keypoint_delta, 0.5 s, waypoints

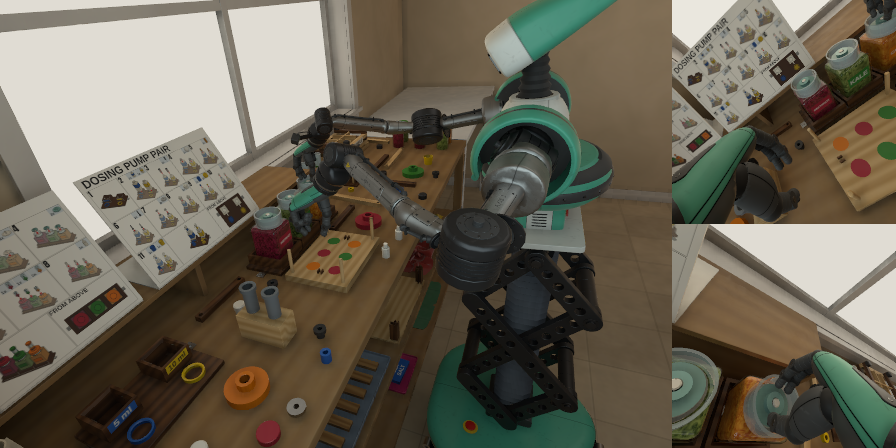R -149 498 1245, 2 100 0, -71 1 71, 31, tips 16 23 125, 24 69 126, 6 70 126, -10 42 59, -22 40 53. L -98 463 816, 1 100 0, 91 -1 -42, 31, tips 15 -24 124, 24 -70 125, 6 -70 125, -10 -40 66, -21 -39 59. Base. Camera 670, -5 48 87, 99 10 0

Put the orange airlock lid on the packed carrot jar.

R512481506503499496496499503t500500500i500500500m500500500r500498506l501499506 L484504471525499489475500512t500515500i500485500m500485500r500500500l500500500 B500500500
